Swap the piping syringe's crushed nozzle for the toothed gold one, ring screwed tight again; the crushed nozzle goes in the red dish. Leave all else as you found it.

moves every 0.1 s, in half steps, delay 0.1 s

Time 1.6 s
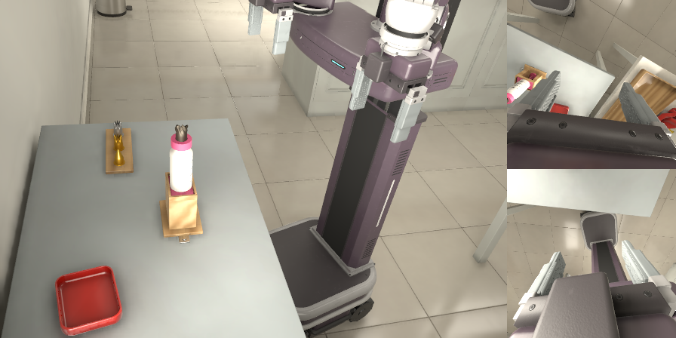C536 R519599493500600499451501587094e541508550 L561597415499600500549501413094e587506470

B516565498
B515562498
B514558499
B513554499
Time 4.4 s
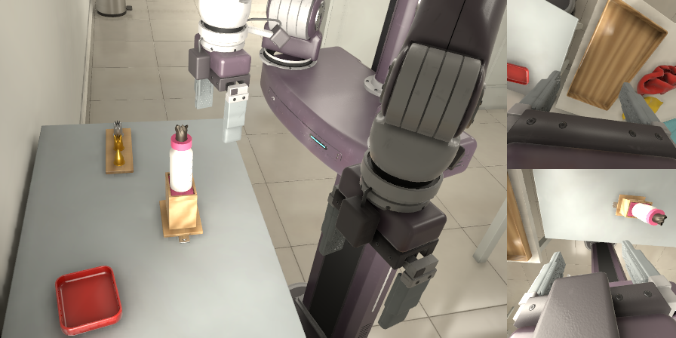C536 R494599416500600499452501588094e517508471 L535597337499600500547501412094e561506391

hold
hold
hold
hold
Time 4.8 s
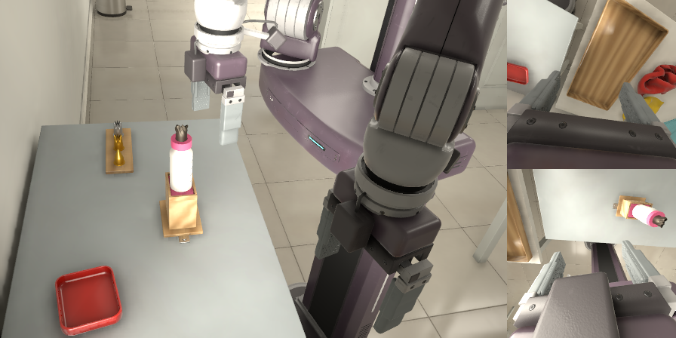C536 R494599415500600499452501588094e516508471 L534597337499600500547501412094e561506391

R493504520500504500460 L492502522500516500500
R484508541500508500500 L481508541500536500500
R476512566500512500500 L470512566500556500500
R472518583500514500500 L462514586500570500500
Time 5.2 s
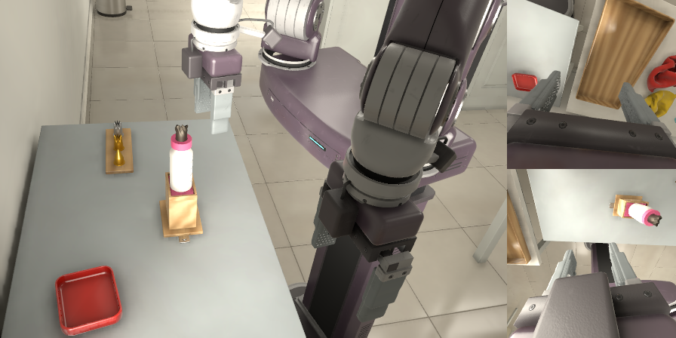C536 R491600421500600499456501590054e516507474 L532599343499600500531501405094e561505394

R468520594500516500500 L459516596500580500500
R466520597500518500500 L457520597500584500500
R466522597502520501500 L457522597503586500500
R466524597502518501500 L457520597503586500500
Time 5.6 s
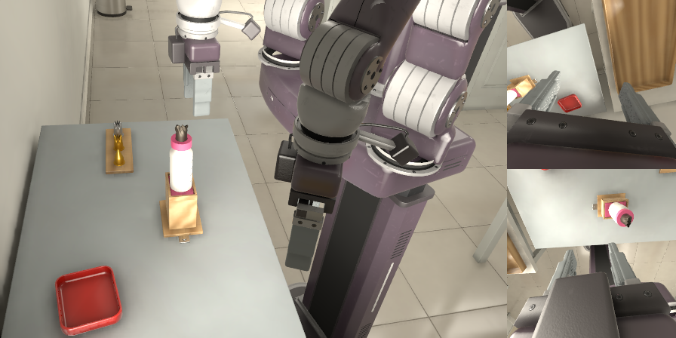C536 R482606443501600499470501595054e516505485 L521604366501600500463500407094e559503404

R466524597502518501500 L455520598502584501500
R466522599502518501500 L455520598502584501500
R466522599502518501500 L456520599503586500500
R466522597502520501500 L456520599503586500500
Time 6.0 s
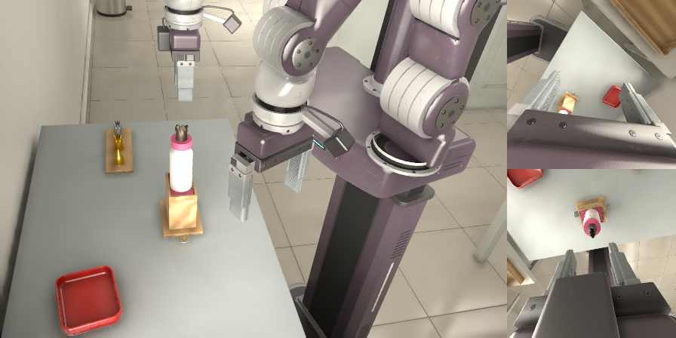C536 R475611461501600498481502598054e515504490 L512608384501600499419500441094e557503408

R466522597503520500500 L455522598502586501500
R464522595504518501500 L455522598503586503500
R464524595503518503500 L455520598504586501500
R463524597502518501500 L455520598503584500500
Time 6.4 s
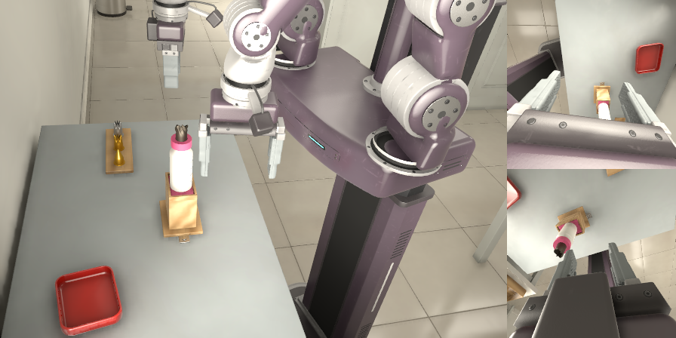C536 R467616482501600499496501600054e510505495 L502613405501600499400501502094e550505413

R465522598503518500500 L455522598503584500500
R466522597504518501500 L455522598503586500500
R468522591503518503500 L455520598503586503500
R470520582502516501500 L456520599503586503500
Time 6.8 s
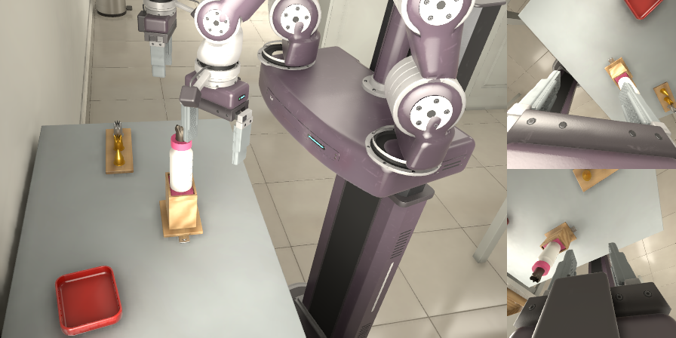C536 R458621503501600499510501600054e502508501 L492617426501600499422502562094e540509420

R477514564503512500500 L457520597503584500500
R484510547504508501500 L456520596503584500500
R492504525503506503500 L457520592504582501500
R498500506502502501500 L462520583503576500500
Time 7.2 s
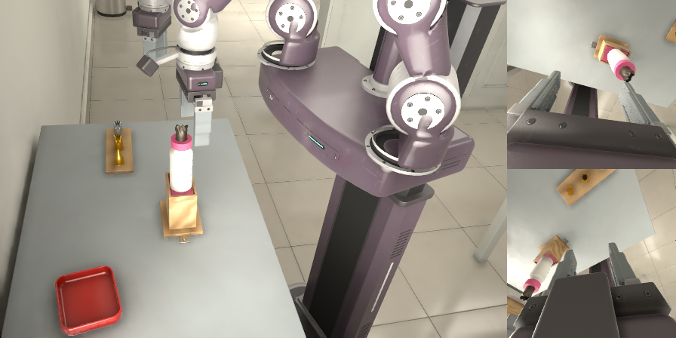C536 R453624515500600499518501598054e495512508 L482622447501600499474502597094e530515431

R504498498 L472514565502558501500
L480508546503540503500
L489504525503522503500
hold
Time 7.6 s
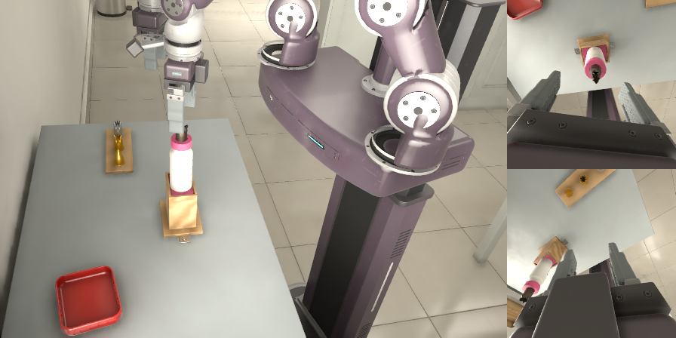C536 R453624516500600500518500598054e495512508 L476625460500600499514501599094e524522439

hold
R501498498
hold
hold
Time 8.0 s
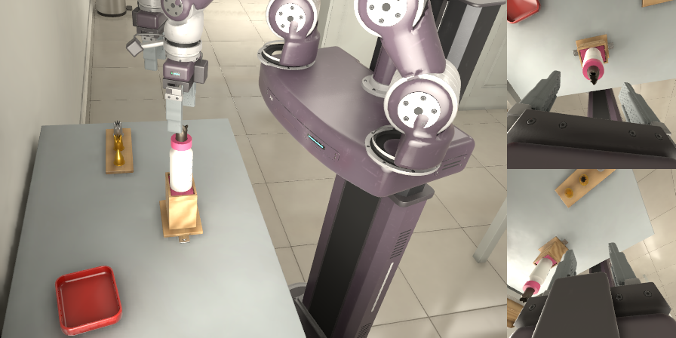C536 R453624516500600500518500598054e495512508 L476625460500600500514500599094e524522439

R504496498 L504496498
hold
R504496498
hold
hold
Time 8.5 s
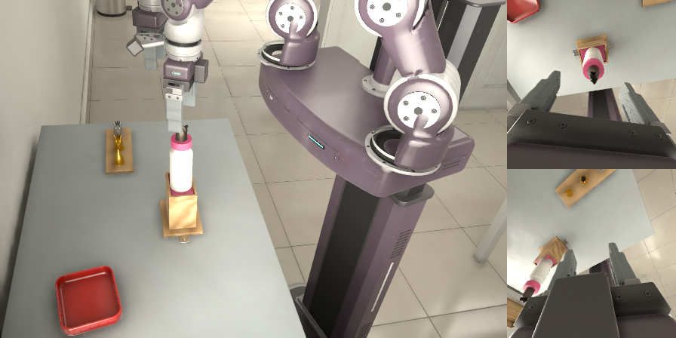C536 R453624515500600500518500598054e495512508 L476625460500600500514500599094e524522439

L502518501500500500464
L502540504
L503558505
L502568504
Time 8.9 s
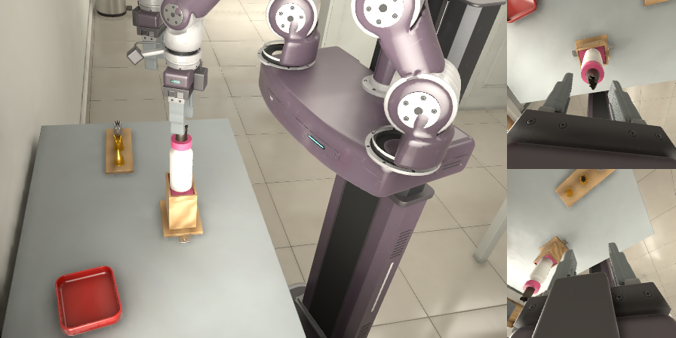C536 R453624515500600500518500598054e495512508 L476631461500600500514500599058e522524440

L503560503500502500500
L503540500
L504520498
hold
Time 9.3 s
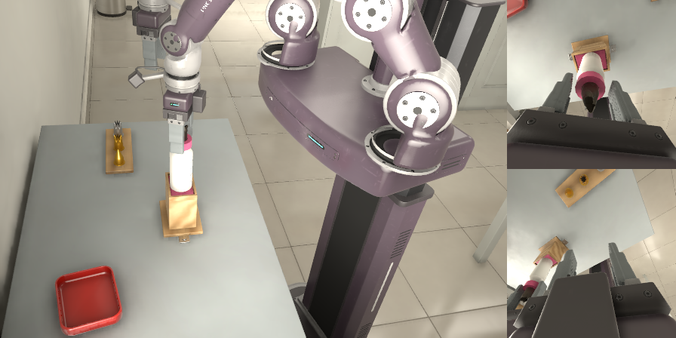C536 R453624516500600500518500598054e495512508 L476643461500600499515501599058e517531443

hold
hold
L500498500500500500460
L501498498500500500460
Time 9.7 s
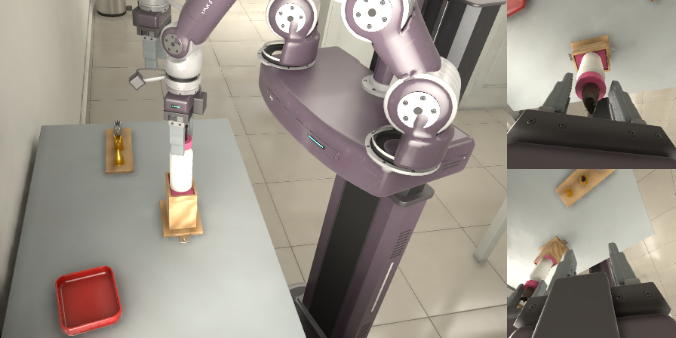C536 R453624515500600500518500598054e495512508 L476643461500600499515501599057e517532443

L503498500502500501460
L503498500500500500490
L503498500500492500490
L503498500500454500490
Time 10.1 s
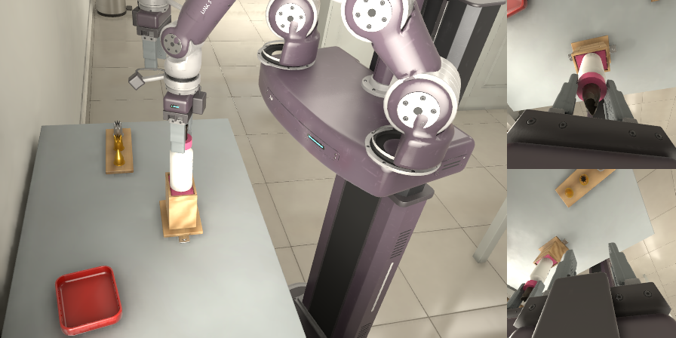C536 R453624515500600500518500598054e495512508 L476643461500600499514500599042e517532443

L504498498502414501500
L504498498502396501500
L501498498500392500500
L501498498500390500500
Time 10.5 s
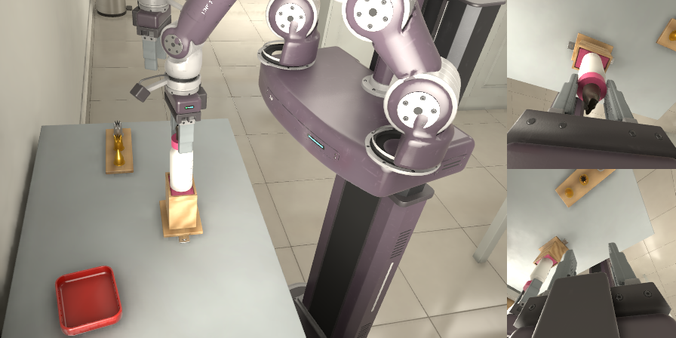C536 R453624515500600500518500598054e495512508 L476643461500600500453500588042e517532443

L503498500499390502500
L504498498499392502500
L504498498499392502500
L503498500499392502500
